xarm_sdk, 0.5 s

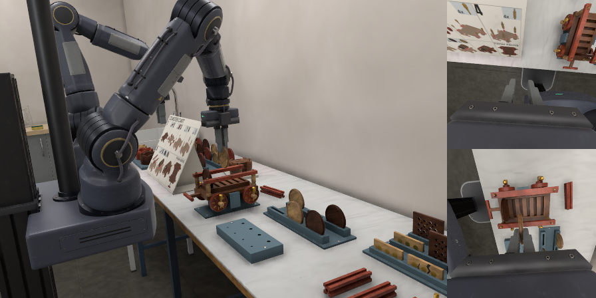R 428 -14 212, 0 -1 -100, 100 -1 0, 7. L 319 264 292, 0 0 -100, -1 -100 0, 26. Base. Camera -44 -1048 440, 41 89 -20, 90 -43 -8
right.set_servo_cartesian([427.9, -13.7, 212.4, 179.9, 0.4, 89.6])
right.set_gripper_position(52)
left.set_servo_cartesian([318.6, 264.1, 292.0, -180.0, 0.0, -0.4])
left.set_gripper_position(199)
base.move(0.0, 0.0, 0.0)

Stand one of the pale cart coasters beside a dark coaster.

right.set_servo_cartesian([405.9, 19.7, 163.6, 180.1, 0.2, 89.6])
right.set_gripper_position(0)
left.set_servo_cartesian([319.0, 264.3, 291.8, -180.0, 0.0, -0.4])
base.move(0.2, 0.0, 0.0)
